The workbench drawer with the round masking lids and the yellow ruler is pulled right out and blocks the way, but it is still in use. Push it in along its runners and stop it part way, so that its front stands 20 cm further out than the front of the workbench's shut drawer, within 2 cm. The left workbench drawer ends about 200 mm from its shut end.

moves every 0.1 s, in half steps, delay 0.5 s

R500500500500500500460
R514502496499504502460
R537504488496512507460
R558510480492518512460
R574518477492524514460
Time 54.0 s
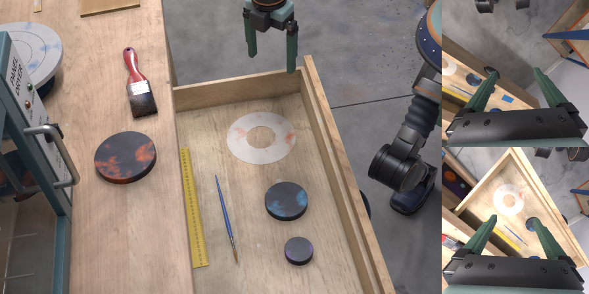C550 R503695463500600499580500439080e518650531 L582691407499600500580500440080e653642406

R581530475491528516460
R582538473489528515460e508484480
R577546473489528515465e511482470
R573552474489530515500
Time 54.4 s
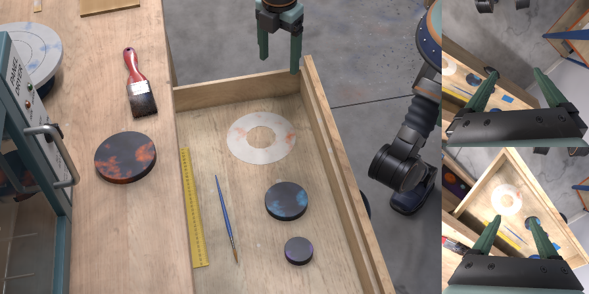C550 R510696460494600497575502433053e518650532 L582691407499600500580500440080e653642406

R566560476491528516500
R561564477491528516500
R555568477489528515500
R549574477489528515500
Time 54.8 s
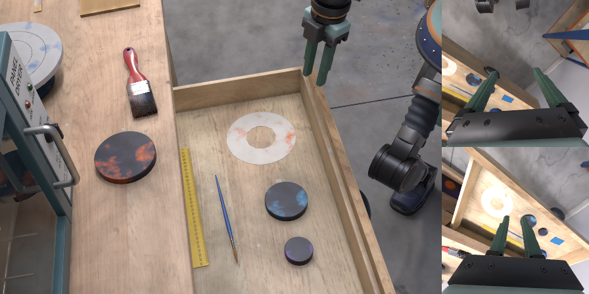C550 R528704454481598492559505419017e520646528 L582691407499600500580500440080e653642406

R534582477489530515500
R517586478489530515500e531524420
R497578482490526514500
R481560488492520512500
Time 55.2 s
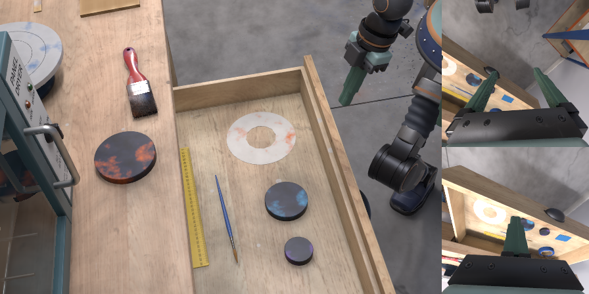C550 R541717449466594491540505409000e524645513 L582691407499600500580500440080e653642407

R477536493494514506500
hold
hold
R500498500
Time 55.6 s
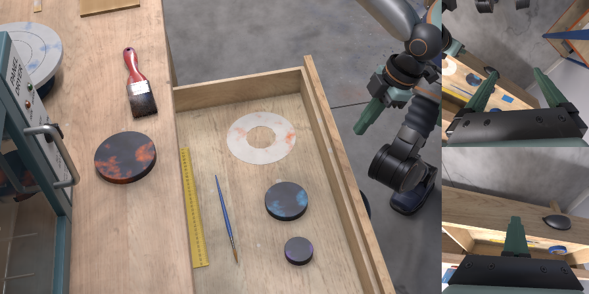C550 R545735444454588492520502402000e530650496 L582691407499600500580500440080e653642407

R500500500
R494500500
R484500497
R476500497
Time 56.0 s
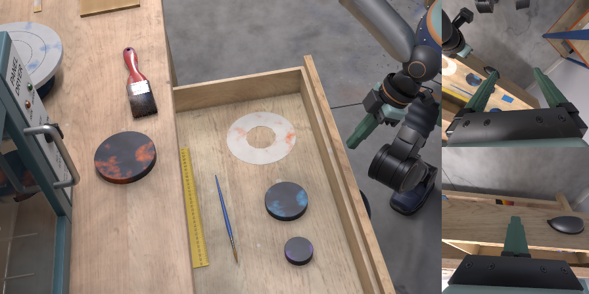C550 R542740444451587493514500401000e530653494 L582691407499600500580500440080e653642406

R474500496
R470500495
R462500495
R438500490
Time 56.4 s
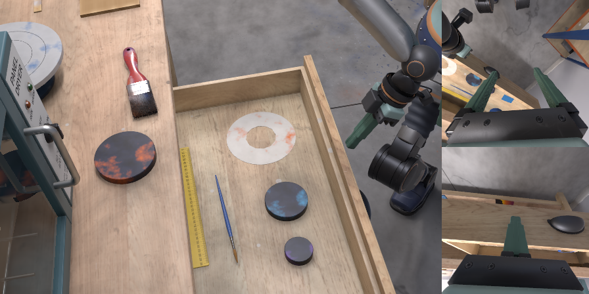C550 R540740443451587493514500401000e530653495 L582691407499600500580500440080e653642406

R414502486
R406502486
R409502485
R410502485
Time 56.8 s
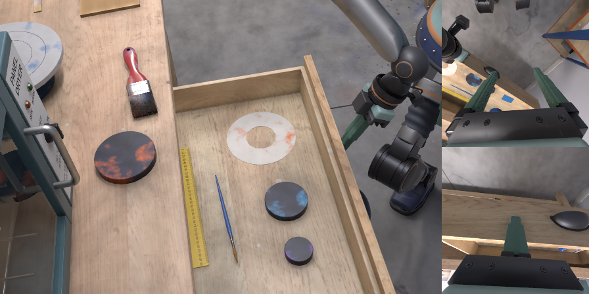C550 R537740443452588493514500401000e528654497 L583691407499600500580500440080e653642406

R409502485e481526521
R409502485e482528519
R407502484
R410502485
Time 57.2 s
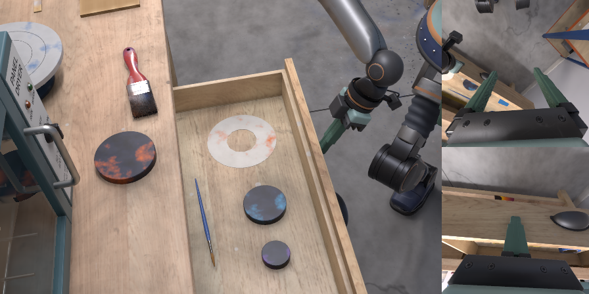C550 R524740441453588493514500401000e525655501 L583691407499600500580500440080e653642406

R419502486
R429502487
R439502488
R449502491
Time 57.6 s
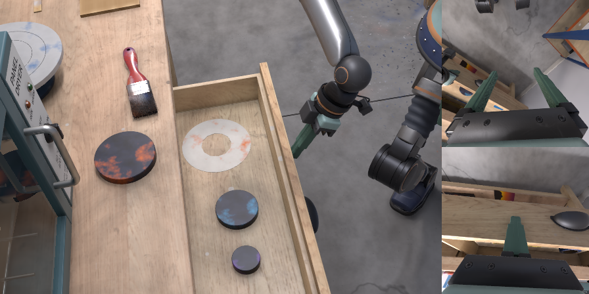C550 R509740439453588494514501401000e521659506 L583691407499600500580500440080e653642406

R459502492
R469502493
hold
hold
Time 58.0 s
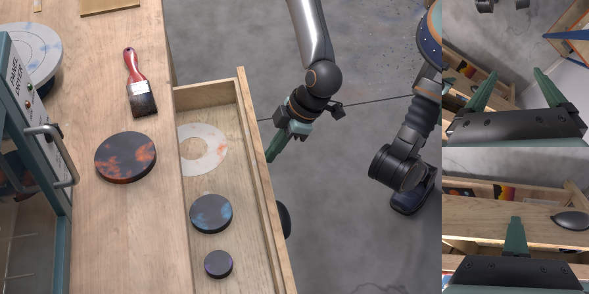C550 R496740437452588494514501401000e520662507 L583691407499600500580500440080e654642406

R485502495498500506540
R502496499498500506540
R525488506499500504540
R557474511499500502540
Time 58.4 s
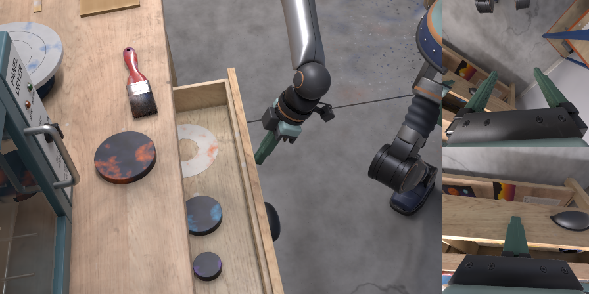C550 R492740437452588494514501401000e520662507 L583691407499600500580500440080e654642406

R574456510499500502540
R570446509500500500540
R562438509501500498540
R546442506
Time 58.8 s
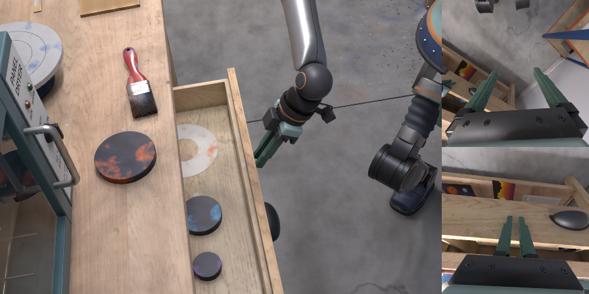C550 R494739437451587493514500401022e520661507 L582691407499600500580500440080e653642406

R532454504
R516476503
hold
R500500500
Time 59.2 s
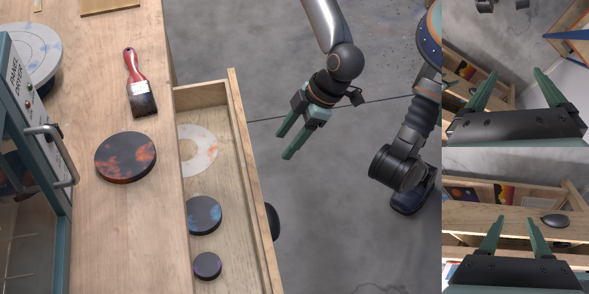C550 R509728439451587493514500401058e522654509 L582691407499600500580500440080e653642406

R500500500
hold
hold
hold
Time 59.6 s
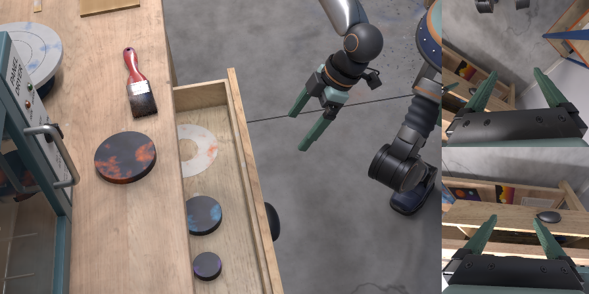C550 R514721440451587493514500401080e523651509 L582691407499600500580500440080e653642406

hold
hold
hold
hold
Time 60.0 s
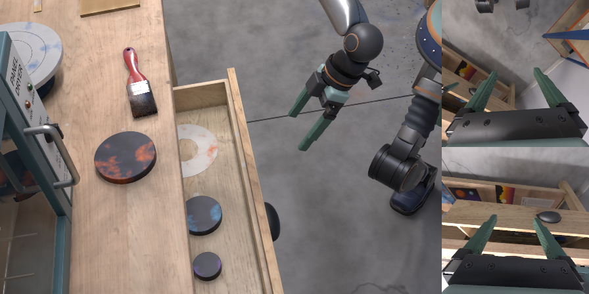C550 R514721440451587493514500401080e523651509 L582691407499600500580500440080e653642406

hold
hold
hold
hold
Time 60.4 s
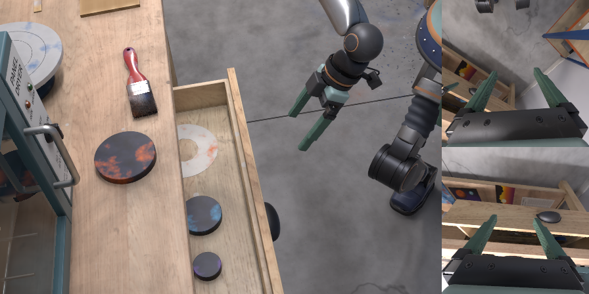C550 R514721440451587493514500401080e523651509 L582691407499600500580500440080e653642406

done
